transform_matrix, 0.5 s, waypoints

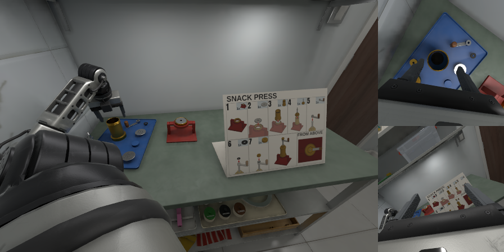R 407 -124 1218, 68 73 -7, 68 -66 -31, 110. L 168 681 911, 9 32 -94, 97 -25 0, 80. Base. Head 50 36. Camera 96 67 1232, 52 62 -59, 76 -64 0
right matrix: 0.269 0.682 0.680 0.407 -0.160 -0.665 0.730 -0.124 0.950 -0.305 -0.070 1.218; gripper: 0.110
left matrix: 0.233 0.969 0.086 0.168 0.915 -0.248 0.319 0.681 0.330 0.004 -0.944 0.911; gripper: 0.080
base: 0.000 0.000 0.000
head: 0.871 0.627

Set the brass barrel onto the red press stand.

right matrix: 0.269 0.682 0.680 0.407 -0.160 -0.665 0.729 -0.124 0.950 -0.305 -0.070 1.218
left matrix: 0.235 0.969 0.083 0.162 0.914 -0.249 0.320 0.699 0.331 0.001 -0.944 0.862
head: 0.868 0.627
